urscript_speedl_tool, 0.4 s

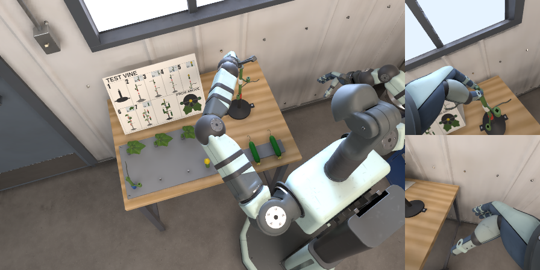R 438 1184 821, -63 76 -18, -2 21 98, 81, tips 13 -10 103, 18 89 104, 3 90 105, -11 90 102. L 78 1032 840, 46 87 19, 38 0 -93, 0, tips 15 -30 105, 15 -45 106, 6 -37 55, -8 -31 52. Base. Camera 2091, -6 89 46, 100 7 0

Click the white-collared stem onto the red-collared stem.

speedl(in_tool([0.000, 0.001, 0.000, 0.00, 0.00, 0.00]), a=5) # right
rq_move(0) # right
set_thumb([0.000, 0.000, 0.000]) # right
set_index([0.000, 0.000, 0.000]) # right
set_middle([0.000, 0.000, 0.000]) # right
set_ring([0.000, 0.000, 0.000]) # right
speedl(in_tool([0.006, -0.002, -0.012, 0.02, 0.00, -0.02]), a=5) # left
rq_move(255) # left
set_thumb([0.003, 0.013, 0.006]) # left
set_index([0.000, -0.012, 0.006]) # left
set_middle([0.000, 0.000, 0.000]) # left
set_ring([0.000, 0.000, 0.000]) # left
set_base([0.000, 0.000, 0.000])
